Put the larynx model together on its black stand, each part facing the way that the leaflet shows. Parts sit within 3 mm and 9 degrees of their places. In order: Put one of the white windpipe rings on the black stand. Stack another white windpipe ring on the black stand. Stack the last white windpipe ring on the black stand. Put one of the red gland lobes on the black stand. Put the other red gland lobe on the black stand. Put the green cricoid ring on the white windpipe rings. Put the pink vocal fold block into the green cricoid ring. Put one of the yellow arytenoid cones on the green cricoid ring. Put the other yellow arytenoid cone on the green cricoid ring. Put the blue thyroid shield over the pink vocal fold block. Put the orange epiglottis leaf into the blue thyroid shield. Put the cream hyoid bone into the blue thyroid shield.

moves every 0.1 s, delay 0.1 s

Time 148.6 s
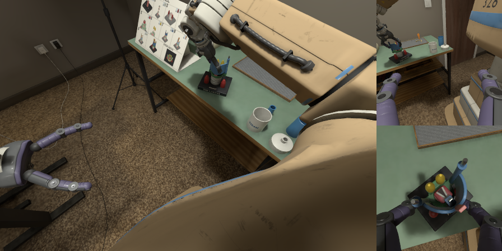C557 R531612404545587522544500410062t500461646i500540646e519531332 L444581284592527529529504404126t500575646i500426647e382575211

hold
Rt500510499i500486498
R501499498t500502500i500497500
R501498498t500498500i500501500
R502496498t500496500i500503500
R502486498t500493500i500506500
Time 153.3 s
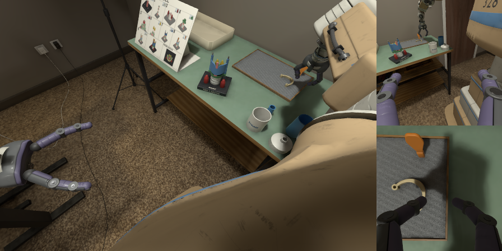C557 R639625396526594522565500424042t500471645i500529647e586539340 L443581284592528529529504404126t500575646i500426647e381575211

hold
hold
hold
R500496498 L500496498
R500489498e503496499 L500490498e500491502
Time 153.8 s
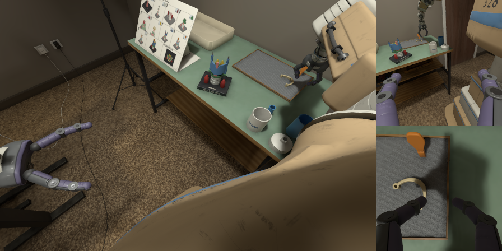C557 R638624396526594522565500424042t500471645i500529647e585539341 L443581284592528529529504404126t500575646i500426647e381575211

R499480499e503490498 L500481498e501482502
R499474498e503485498 L500475499e501476502
R499474498e503483498 L500475499e501475503
R499478497e504484497 L499479498e501477502
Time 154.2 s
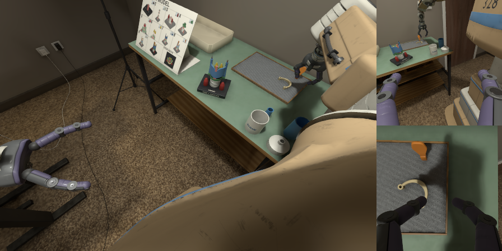C557 R638624396526594522565500424042t500471645i500529647e585541340 L443581285592528529529504404126t500575646i500426647e381575211

R499484498e505490497 L499485498e501483501
L500493498
hold
hold
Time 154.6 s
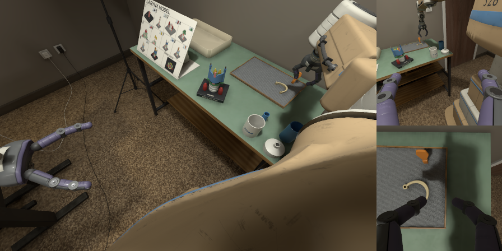C557 R638625396526594522565500424042t500471645i500529647e586544340 L443582285592528529529504404126t500575646i500426647e381575211

hold
hold
B501498500
B507489500
